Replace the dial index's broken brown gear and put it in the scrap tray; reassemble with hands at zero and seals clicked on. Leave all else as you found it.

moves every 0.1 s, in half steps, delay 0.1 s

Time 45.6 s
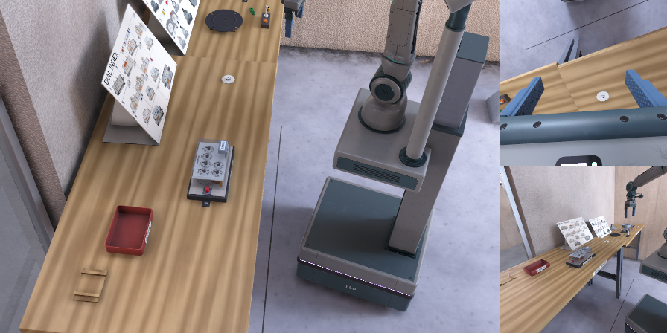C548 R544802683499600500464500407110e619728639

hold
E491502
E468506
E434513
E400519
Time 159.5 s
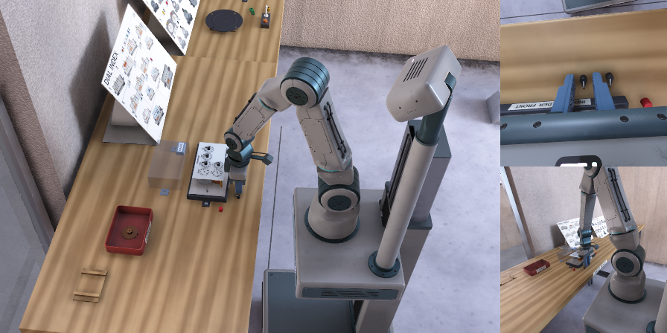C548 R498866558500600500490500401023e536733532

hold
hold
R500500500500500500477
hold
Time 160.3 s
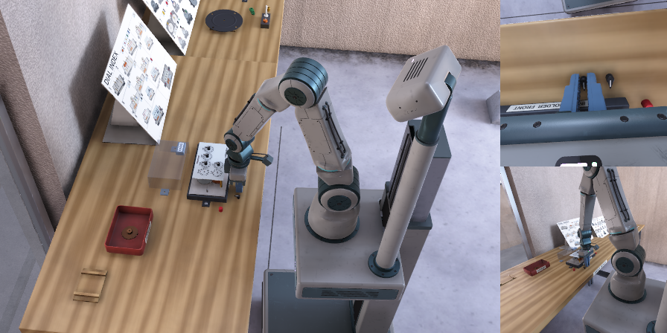C548 R498865558500600500489500401009e537733531

R489438501
R472422504
R452422508
R433432511
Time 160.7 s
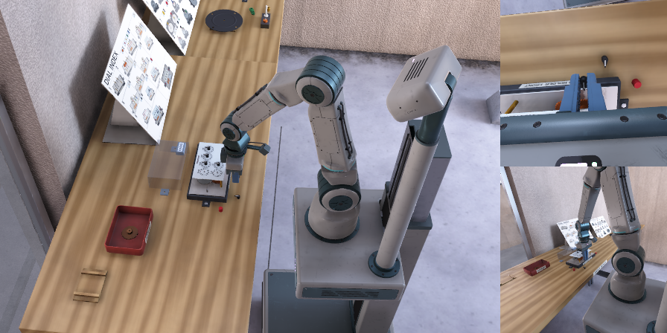C548 R493850559499600500489500401009e547730530

R418448513
R407462514
R417486511
R440514508500500500500
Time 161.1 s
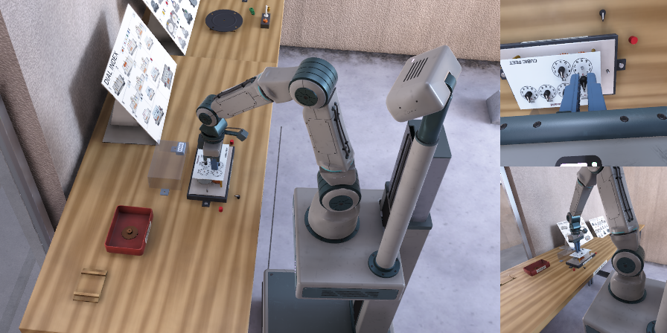C548 R474843562500600500490500401009e538732529

R466526505
R486522503
R496510502
hold
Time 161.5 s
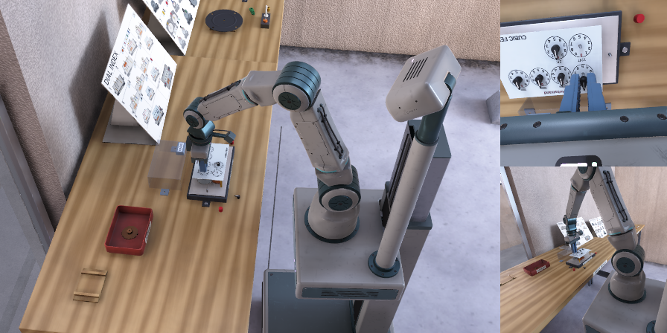C548 R471846562500600500489500401009e532734530

hold
R502504499500498500500
R502508499
R500512500
R500514500
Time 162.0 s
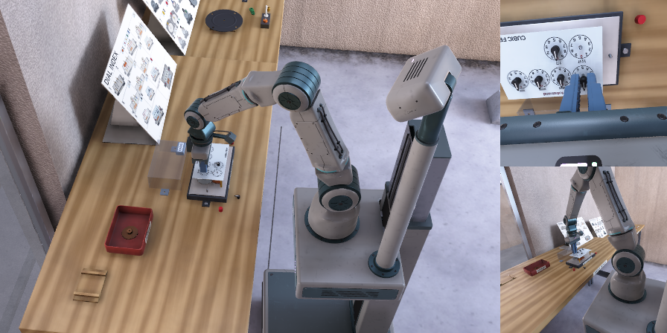C548 R471847562500600500490500400009e531735530

R500510500
R500504500
hold
hold
R500510500
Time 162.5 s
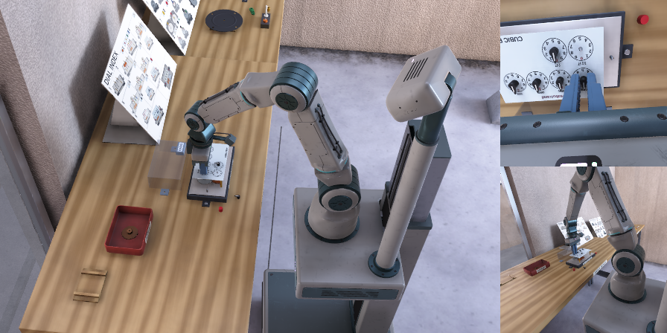C548 R471849562500600500490500400009e530735530

R502518499
R502516499
R500514500
R500506500
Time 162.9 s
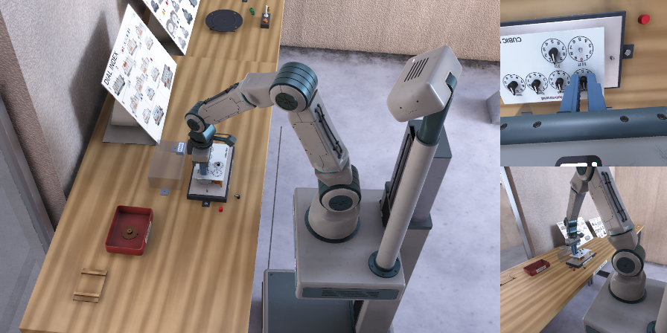C548 R471850562499600500490500400009e530735530

R500498500
R500496500
hold
hold
R500496500500500500514
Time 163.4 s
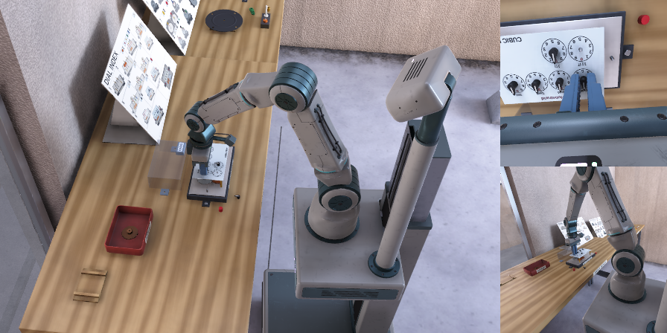C548 R471850562500600500490500400009e530735530

hold
hold
hold
R502488499
R504464498
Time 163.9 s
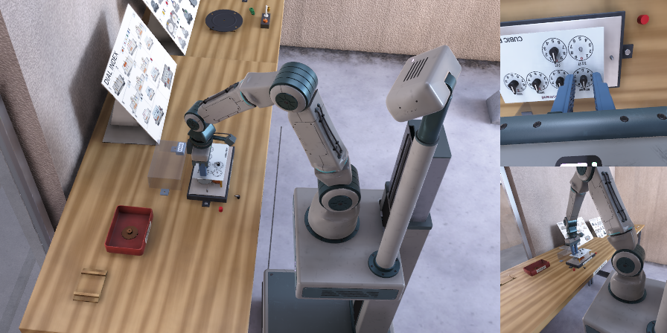C548 R471849562500600500490500400023e531735530

R522460490
R551480477
R572508465
R577526462
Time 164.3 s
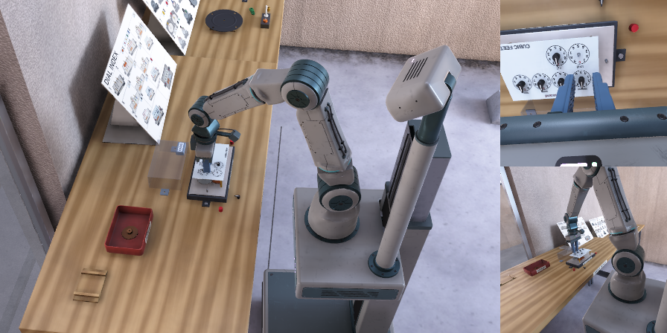C548 R478844559500600500490500400023e542731529

R576540463
R574548464
R562552471
R541552480500502500500
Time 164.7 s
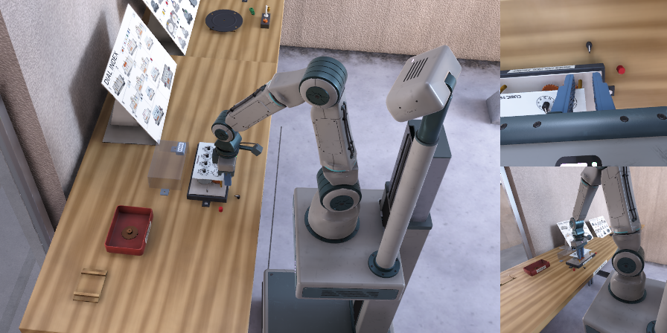C548 R493852552500600500490500400023e548729528

R520540491
R508520498
hold
hold
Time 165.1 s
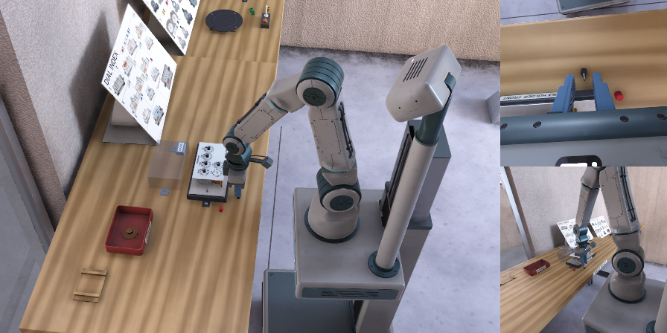C548 R497859550500600500489500401023e545730528

hold
R497516499
R497530499
R500536500
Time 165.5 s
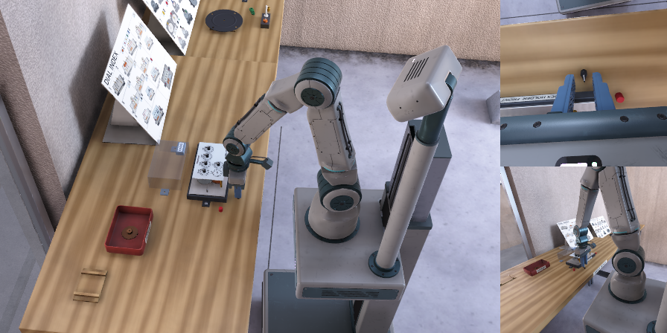C548 R497863550500600500489500401023e542731528

R502528499
R502516499
hold
hold
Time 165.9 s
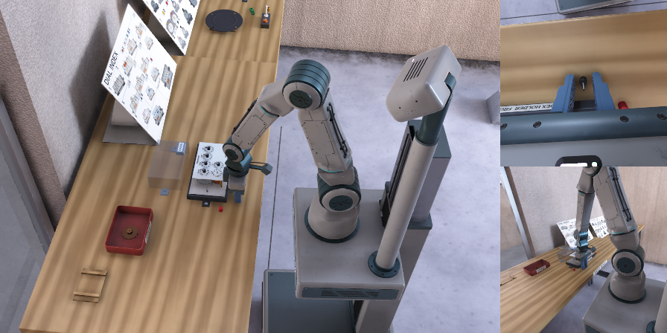C548 R497866550500600500489500401023e538732529

hold
R500500500499500498477
hold
R498500501500500500500
hold
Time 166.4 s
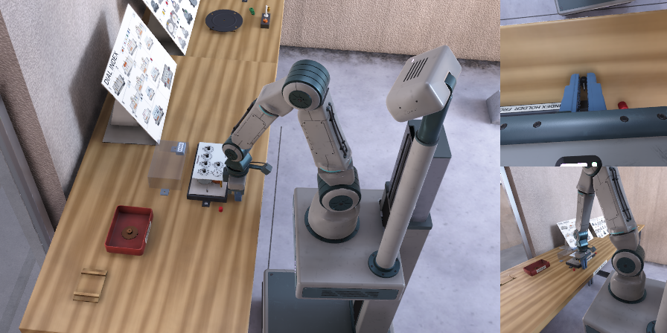C548 R497866550501600500489500401009e537732529

R498486501
R496458505
R485432510
R470418521
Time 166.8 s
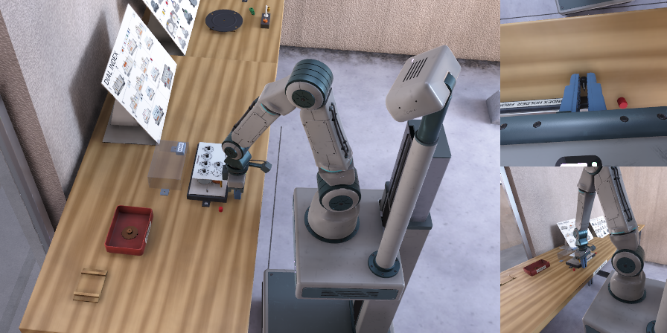C548 R496860550500600500490500401009e545730528

R453418535
R440426544
R441454542
R450492534
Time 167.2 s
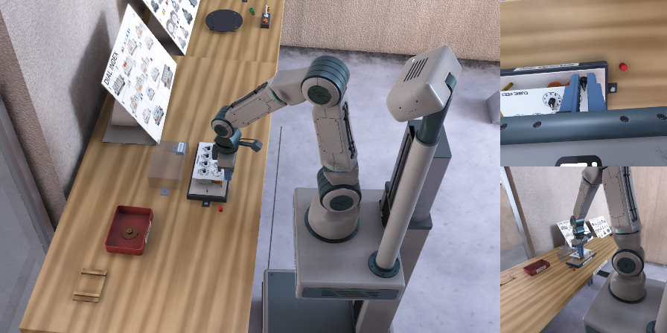C548 R485844558500600500489500401009e546730529

R467516523
R485518510
R497510504
Re496502493
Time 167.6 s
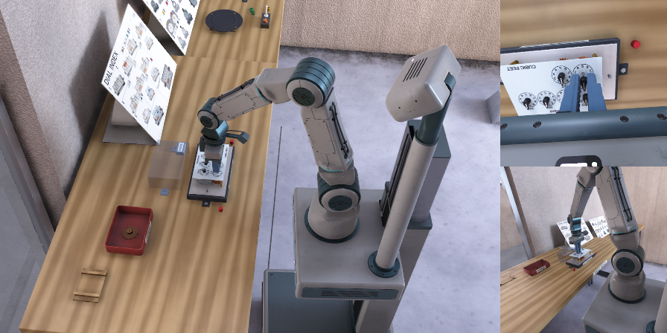C548 R481846561500600500489500401009e540732530

hold
hold
hold
R502504499500498500500
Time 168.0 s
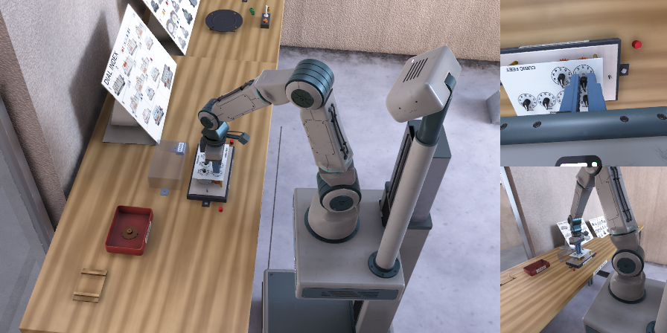C548 R481846562500600500489500401009e540732529

R501508497500496500500
R501512497
R500512500
hold
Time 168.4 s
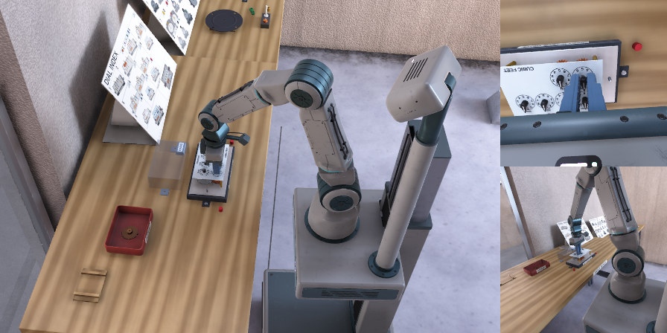C548 R481848561500600500491500400009e538732529

R500504500
hold
hold
R500510500
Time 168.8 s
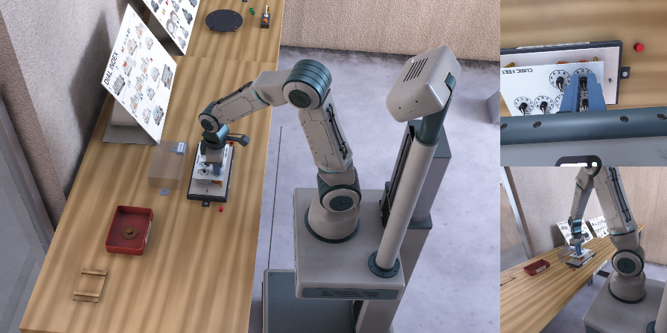C548 R481849561500600500491500400009e538732529

R500518500
R500516500
R500512500
R500504500
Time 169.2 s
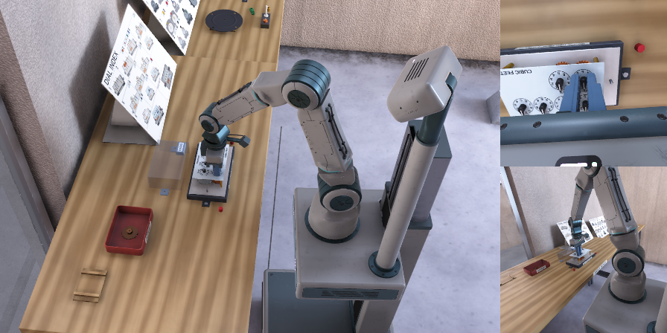C548 R481850561500600500491500400009e537733529

R500496500
R500494500
hold
hold
R500494500500500500514
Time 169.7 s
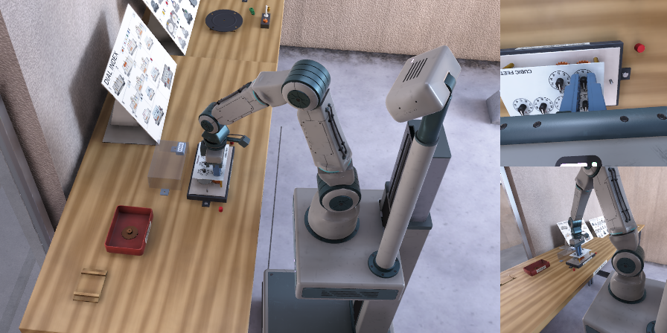C548 R481850561500600500491500400010e538733529

hold
hold
hold
R498486501
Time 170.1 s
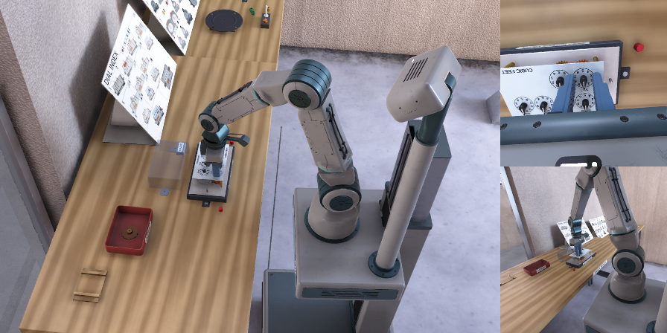C548 R481849561500600500491500400023e538732529

R495460503
R482450510500494500500
R471458518500482500500
R462476523500464500500
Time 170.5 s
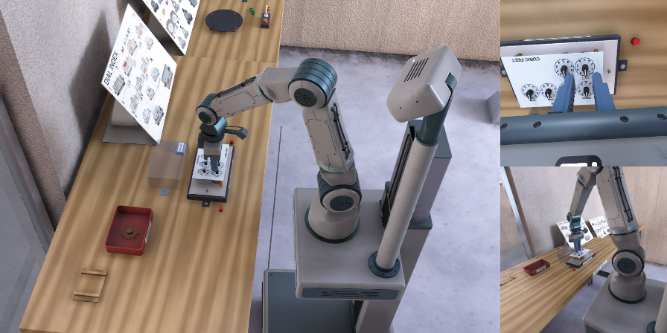C548 R476840564500600500500500400023e540732529

R462488523500446500500
R459496525500434500540
R449498532498428501540
R441500537498428501540
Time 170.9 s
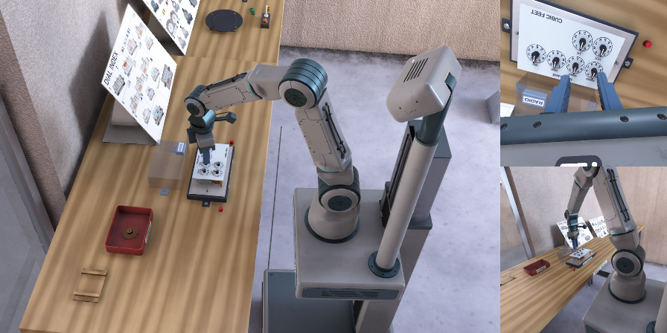C548 R468839569500600500540500408063e533734532

R440502540500430500540
R444502535500430500535
R449502532500430500500
R455502529498430501500
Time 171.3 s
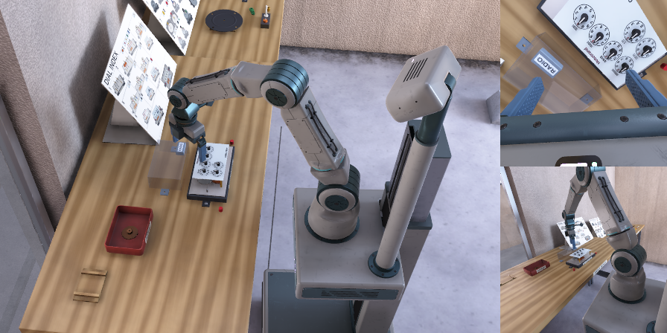C548 R457839576501600500580500440110e524739538

R459502525498430501500
R461504524500434500500
R459508525501444502500
R462518526501462502500
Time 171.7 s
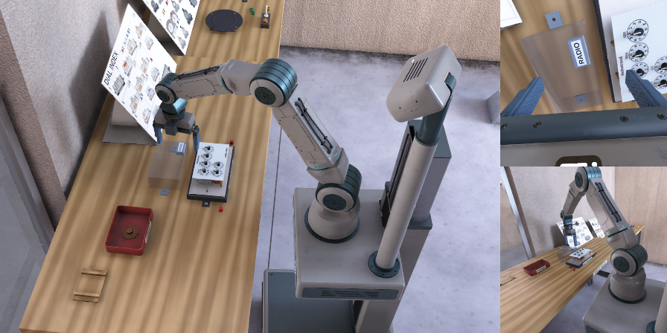C548 R448840582501600500598500482110e517744544

R465530524500482500500
R475530516
R486518508
hold
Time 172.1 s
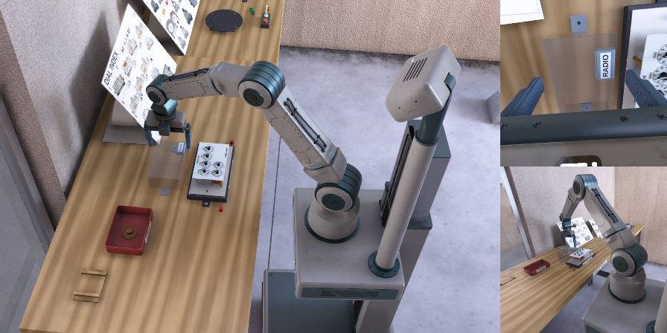C548 R442845585501600500600499490110e512749548

hold
hold
R500522500e491506496
R503542501e484512500
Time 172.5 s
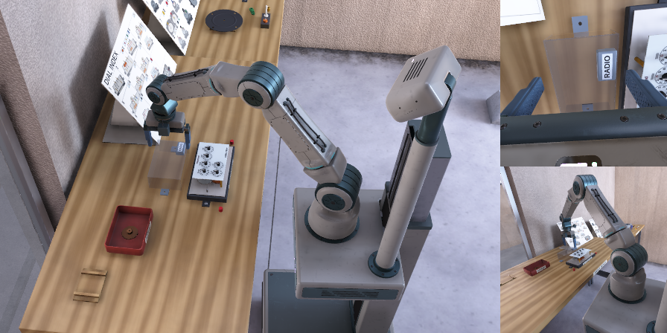C548 R443848585501600500599499490110e511749547

R500550500e484514504
R500542500e487512505
R502540499
R500536500
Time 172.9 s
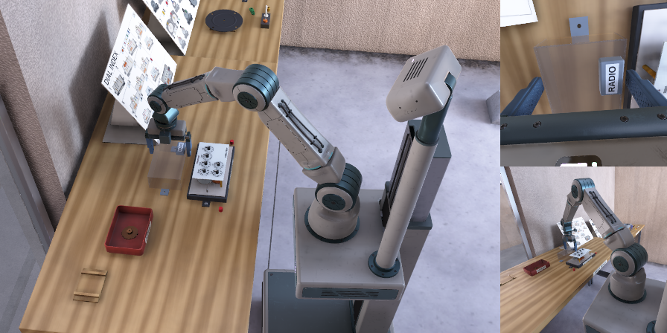C548 R443856585501600500599499490110e508752548

R500524500
hold
hold
hold
R500498500500500500494
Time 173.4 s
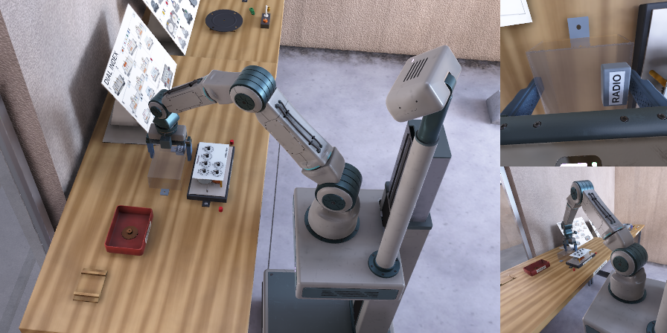C548 R443859585501600500599500490110e507753549

hold
R500500500500500500494
hold
R500494500
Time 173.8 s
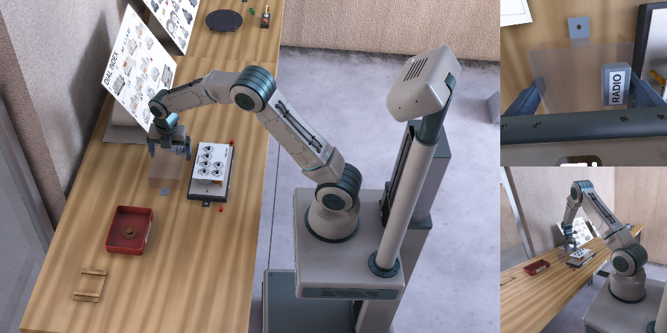C548 R443859585500600500599500490104e507753549

R502470499
R509440500
R526418497
R547410495
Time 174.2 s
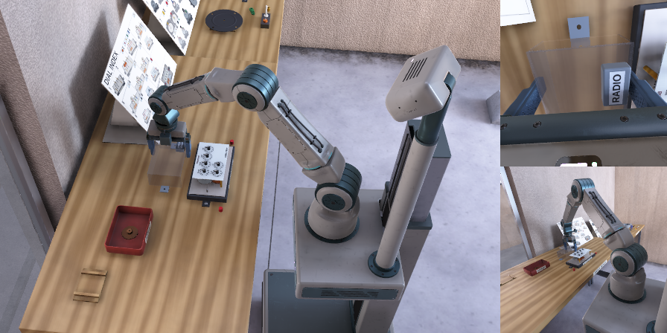C548 R445849585500600501599500490104e512749547

R575424491
R594446489
R605470488
R605488488
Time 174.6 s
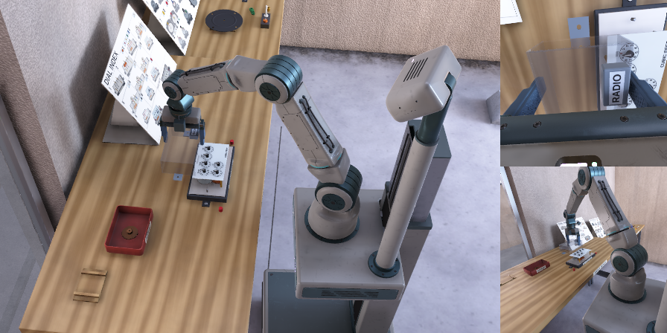C548 R460837583500600501599500490104e529737542

R586510490
R558528493
R529528498
R509516500
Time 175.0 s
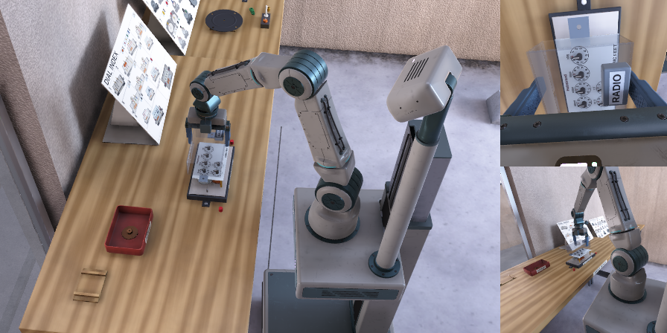C548 R476840581500600500599500490104e537734540

hold
hold
R500500500
R500500500498500501500
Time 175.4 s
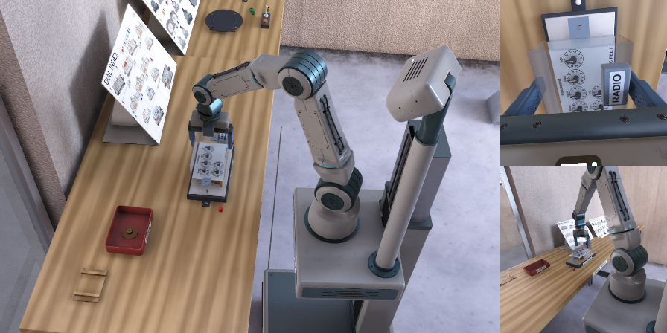C548 R476841581501600500599499490104e536734541

hold
hold
R502502499
R503510501
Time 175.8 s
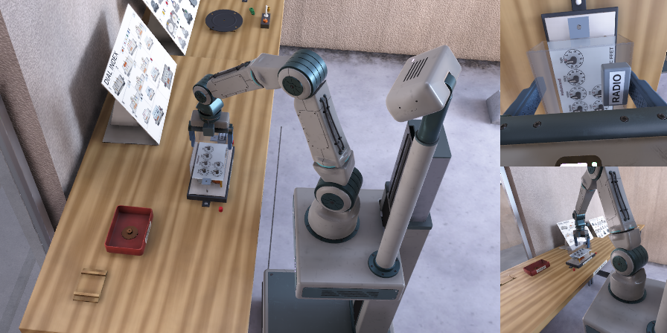C548 R476842581500600500599500490104e536734541

R503524501
R500534500
R500534500
R500528500
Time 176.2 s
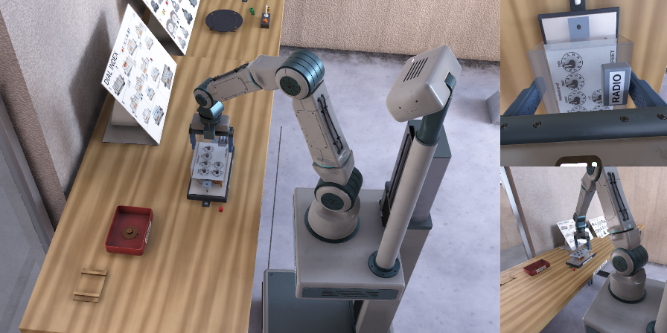C548 R476847582500600500599500490104e533736542

R500518500
R500516500
R500516500
R502518499
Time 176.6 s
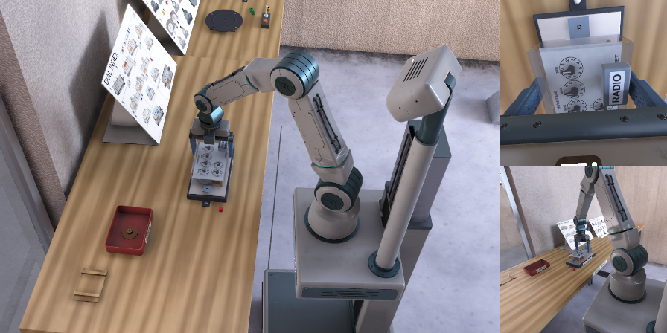C548 R476852582500600500599500490104e531737544

R502512499
hold
hold
R500502500500500500510
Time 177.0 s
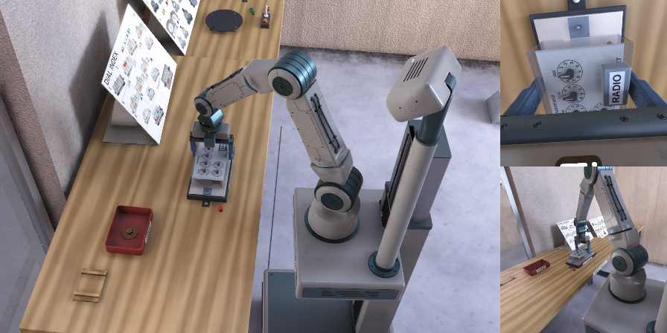C548 R476853582500600500599500490104e530737544

hold
hold
hold
R500486500
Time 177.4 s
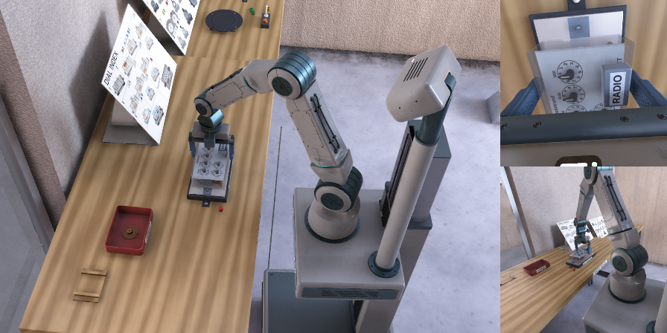C548 R476854582500600500599500490110e530737544

R500462500
R503436505
R507416512
R517432532
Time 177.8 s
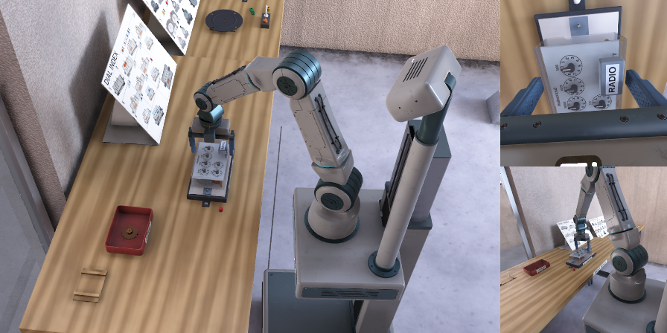C548 R477844582500600500599500490110e537734541

R531472556
R539516572
R540546574
R540562569500500500460e470520537
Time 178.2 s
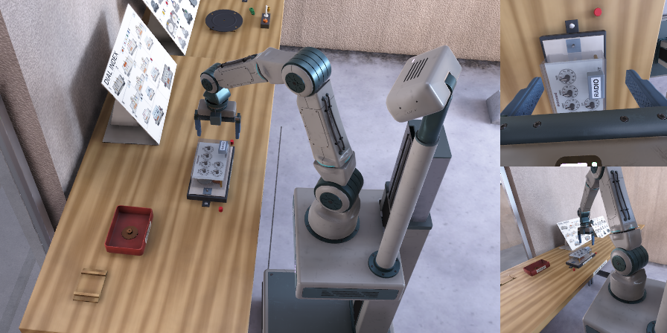C548 R483840594500600500599500490110e537735546

R537566567501500502460
R530564554501500502460
R524560539500500500460
R512544521500500500474
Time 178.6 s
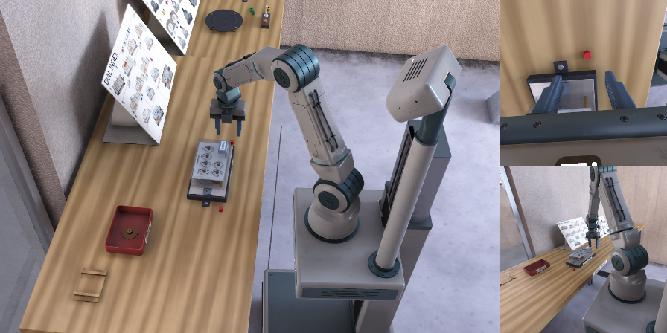C548 R490854607500600500599500490037e531740555

R505520509
hold
hold
hold
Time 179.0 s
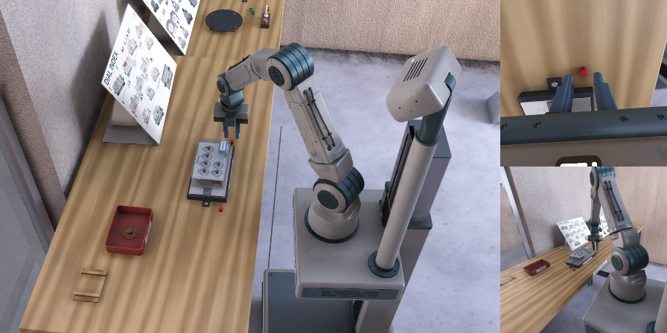C548 R492858608500600500599500490026e530741556

R498518501
R500534500
R500538500
R500530500
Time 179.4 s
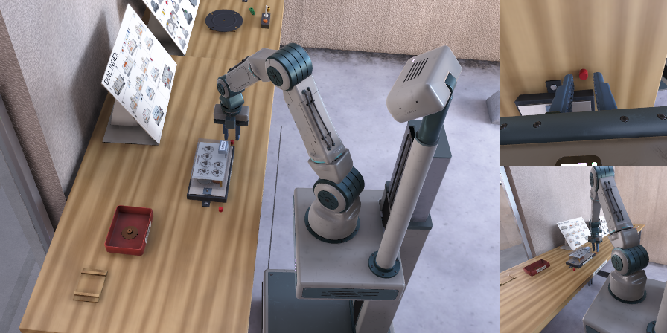C548 R491863608500600500599500490026e528743558

R499516498
hold
R500500500
hold
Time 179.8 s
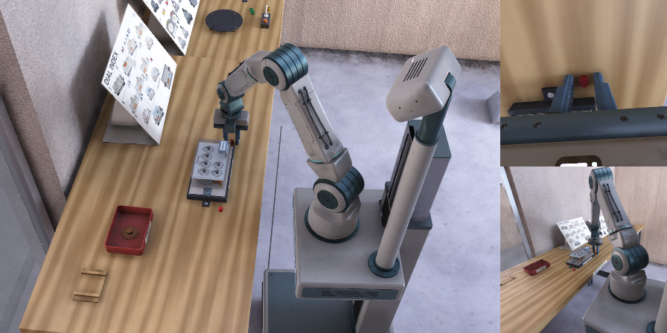C548 R491866608500600500599500490026e527744559

R500500500502500499474
hold
R500500500500500500500
hold
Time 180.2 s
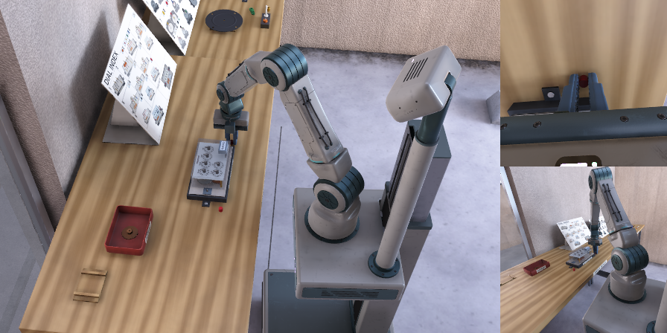C548 R491866608500600500599500490012e527744559

R500496500
R492474493
R480450484
R461438467
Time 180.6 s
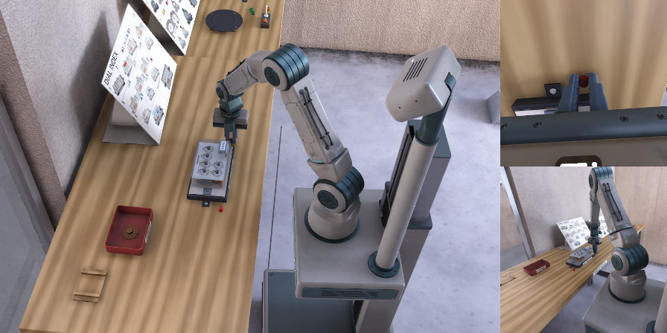C548 R490861607500600500599500489012e529742556

R444442456
R444468456
R455496463
R475510479
